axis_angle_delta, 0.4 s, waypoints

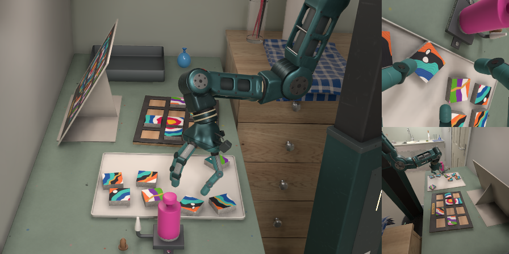R 80 416 68, -18 53 -83, 60 73 33, 86, tips 0 -51 152, 45 26 152, -44 25 152. Base. Camera -825 1038 850, 71 -50 -50, -55 -83 5

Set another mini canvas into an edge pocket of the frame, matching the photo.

position: -3.2 1.0 -1.2; rotation: -0.60 0.07 0.80 7.1; gripper: 8.6; thumb: 0.0 0.0 0.0; index: 0.0 0.0 0.0; middle: 0.0 0.0 0.0
base: 0.0 0.0 0.0
